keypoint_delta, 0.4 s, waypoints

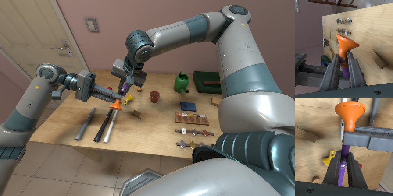R -127 338 367, -41 89 20, -89 -43 13, 16. L -136 331 311, 88 47 -7, -48 87 -13, 19. Base. Head -26 46. Camera 548, 0 72 70, 100 0 0

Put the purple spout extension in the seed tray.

R500500501487493504516507500 L500500501493512497506488500 B500499500
